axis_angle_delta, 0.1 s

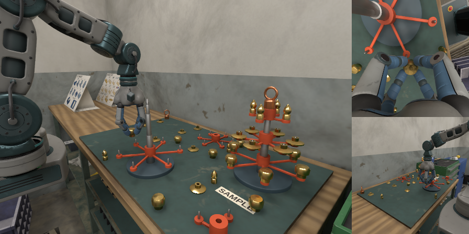R 378 -123 114, -1 0 -100, -37 93 1, 25, tips 0 -21 157, 22 0 157, 0 23 157, -22 0 157. Base. Camera 87 -739 339, 61 75 -26, 78 -63 -1

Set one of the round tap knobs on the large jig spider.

position: 0.6 -1.3 0.0; rotation: -0.11 -0.22 -0.97 2.1; gripper: 1.0; thumb: 0.0 1.5 -0.7; index: -2.2 0.0 -1.1; middle: 0.0 -2.1 -1.1; ring: 1.9 0.0 -1.0
base: 0.0 0.0 0.0
